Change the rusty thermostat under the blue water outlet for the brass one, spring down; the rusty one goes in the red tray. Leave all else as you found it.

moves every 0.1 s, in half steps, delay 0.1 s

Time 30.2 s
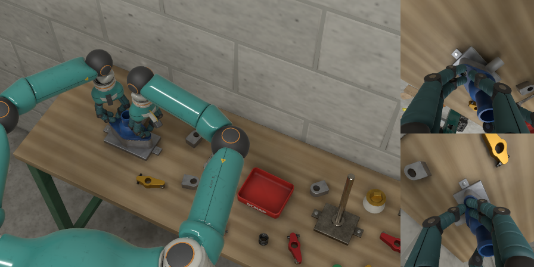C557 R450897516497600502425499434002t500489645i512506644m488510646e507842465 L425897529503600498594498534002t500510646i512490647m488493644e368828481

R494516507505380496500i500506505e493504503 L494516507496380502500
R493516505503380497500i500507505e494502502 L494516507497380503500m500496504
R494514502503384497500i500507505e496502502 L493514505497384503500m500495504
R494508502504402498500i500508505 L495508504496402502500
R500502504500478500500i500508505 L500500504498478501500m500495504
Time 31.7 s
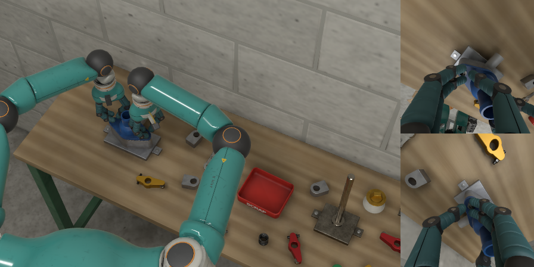C557 R450898516497600502419499441004t500489645i512512647m488509646e508842465 L426897528503600499597498525002t500510646i512490647m488492645e369827481

R495512509505384496500i500496499m500501501e491506504 L497518508496384502500m500497502
R494510507505380496500i500495499e491504504 L494518507496380502500
R493508505503380497500m500504502e494502501 L494516507497380503500m500496504
R493504503503384497500i500493498m500506503e494502501 L493514503497382503500
R494500502504402498500i500492497e496498502 L494508502496400502500m500496504
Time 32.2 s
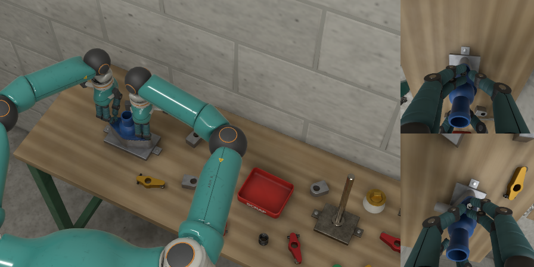C557 R449898516497600501513502401003t500489645i512514648m488505645e506842466 L424897530503600499525500597002t500510646i512490647m488492645e369824480

R500492504502478499500i500491497m500507503 L499502503498478501500
R505484507498560501500i500490497m500508503 L503494503502560499500m500496503
R507488506497602503500 L507494501504604498500e505504502
R508492503497616503500i500493498m500503501 L508496499504616498500m500498501
R508500499496618502500i500501500m500498499 L508500494504618498500m500502499
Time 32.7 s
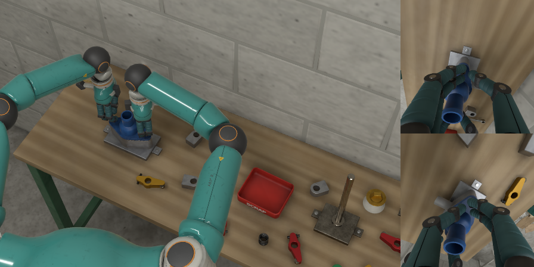C557 R449896517497600502488501401003t500489645i512505645m488513648e507841466 L425896530503600498549500587004t500510646i512490647m488488649e369825481

R509504496496618502500i500504501m500497498e509496496 L508504492503616497500m500502498
R507512495496614502500i500505502m500496499e509498496 L506510493503614497500m500502498
R505518496496596502500e507504497 L504516494504596498500
R501520497498518501500 L499520498500518500500
R499518503501436497500i500504502 L498520505498436501500
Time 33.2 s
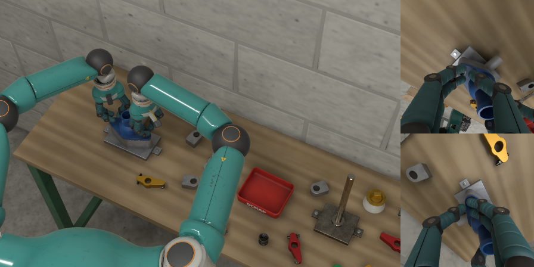C557 R451897516497600502412498452001t500489645i512506645m488510647e508841465 L426897528503600499599497512002t500510646i512490647m488492645e368828481

R496518506503394497500i500505503 L499518507496394502500
R497518508503382497500i500506503 L497516508496382502500m500497503e506492499
R494516507503380497500i500508504 L495516509496380502500m500496504e504490498
R493516505503380497500i500508505 L494516507496380502500e502492499
R494512501503384497500i500508505 L493514505497382503500m500496504e504490498
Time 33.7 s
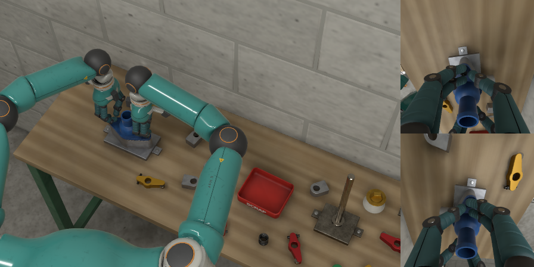C557 R449897517497600502491502400001t500489645i512506644m488509647e506842466 L424897529504600499545499589002t500510646i512490647m488492645e368825481

R496508500504402498500i500509505 L495510504497400503500m500495504e503488497
R499500503500480500500i500509505 L500502504498480501500m500495504e504494498
R503492503498562501500i500509505 L504492500502564499500
R501482491496602502500i500509504e506484498 L503482486504604498500
R495476478497606503500e509480496 L498474470504604498500m500499501
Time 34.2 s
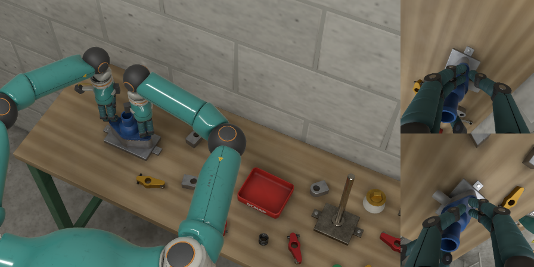C557 R449896517498600502509502400005t500489645i512513649m488509647e506840466 L424896529503600499529500596004t500510646i512490647m488488649e367823480

R494480481499568503500i500498499 L497480477502566499500m500502499
R497492493498524501500i500494497 L499494492500524500500m500503498
R500504500498504501500
Ri500496498
R500500500
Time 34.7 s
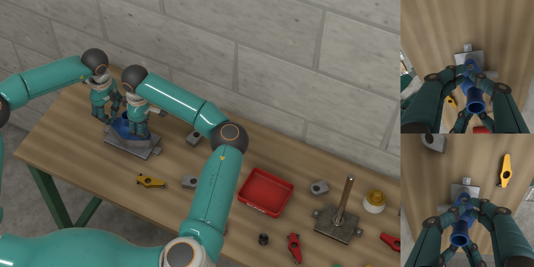C557 R448893514497600502468501405004t500489645i512511647m488509647e507839465 L424893526503600498565499576003t500510646i512490647m488490647e365821480

R501502502500508500500 L503502501500508500500
R510514513498546501500 L510512513502548499500
R520526522496588502500 L514524522502588499500
R519528514496608502500e504510500 L511528515502608499500
R510524502496598502500e509506496 L507524501503598497500
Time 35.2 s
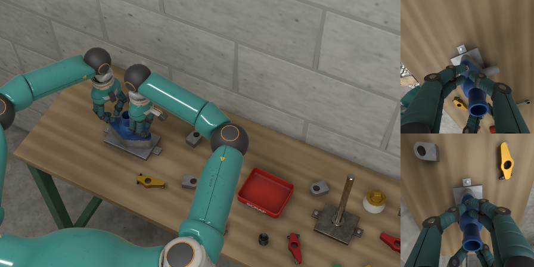C557 R450896516497600501430499428003t500489645i512510647m488509647e508840466 L426896529503600498591498541003t500510646i512490647m488491647e369827481

R502518499500522500500 L501518497501520497500
R497520503502438499500 L497520503498438501500
R496518506503394497500i500503502 L496518506496396502500
R496516506503382497500i500505504e493506503 L497518508496382502500m500496503
R496516506503380497500e493502503 L496516506494378502500
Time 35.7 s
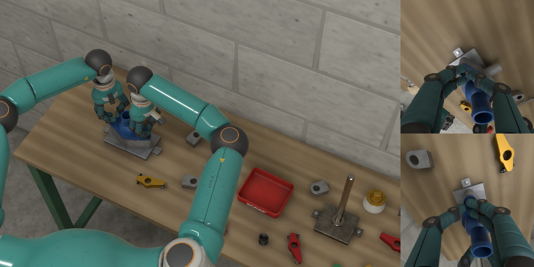C557 R450897516497600502450500414001t500489645i512506644m488509647e507841466 L425897529504600499579498561002t500510646i512490647m488493645e368827481

R495516504505380496500i500506505e494504502 L493516505495380504500m500495503
R494514502505382496500i500507505e496506502 L493512505497384503500
R496510502504402498500i500507505e498504501 L493508505497402503500m500495504e500482496
R502502504500480500500i500507505 L498500505498478501500m500495504
R507496506496560502500 L504492505502562499500
